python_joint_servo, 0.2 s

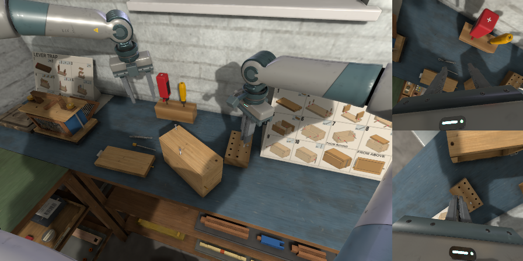R joints 102 35 -104 101 98 -81 -70, 614 -174 138, 1 0 -100, 71 70 0, 6. L joints 119 36 -120 96 -74 73 -93, 659 229 210, 10 1 -99, 55 -83 5, 66. Torso joints 712. Base. Camera 131 -166 636, 67 24 -70, 30 -95 -4
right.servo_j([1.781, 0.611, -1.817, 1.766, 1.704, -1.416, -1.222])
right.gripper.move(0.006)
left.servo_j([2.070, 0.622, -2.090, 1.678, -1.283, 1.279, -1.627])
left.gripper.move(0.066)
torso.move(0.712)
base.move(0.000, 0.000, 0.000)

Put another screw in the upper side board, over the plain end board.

right.servo_j([1.855, 0.596, -1.773, 1.886, 1.774, -1.464, -1.092])
right.gripper.move(0.000)
left.servo_j([2.029, 0.530, -2.036, 1.454, -1.311, 1.299, -2.008])
